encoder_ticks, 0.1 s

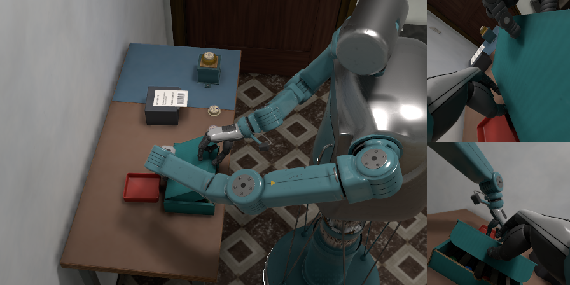R joints 27 15 -57 119 -18 -72 66, 457 20 980, 40 32 -86, 91 1 42, 17, tips 15 24 125, 15 67 126, 6 44 74. L joints 72 7 -77 39 101 -56 -70, 586 20 899, 11 0 -99, -5 100 0, 15, tips 14 -26 124, 15 -68 125, 6 -44 74. Torso joints 369. Base. Camera 349 962 2213, 6 -63 -77, -100 -9 0
2355,2214,1400,3400,1842,1231,2797,17,15,24,125,15,67,126,6,44,74,2870,2123,1166,2495,3196,1415,1253,15,14,-26,124,15,-68,125,6,-44,74,369,0,0,2048

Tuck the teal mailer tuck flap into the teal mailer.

2320,2228,1380,3381,1752,1298,2835,13,14,28,124,15,67,126,6,44,73,2870,2122,1166,2493,3196,1415,1252,14,15,-27,124,15,-67,125,6,-44,74,369,0,0,2048
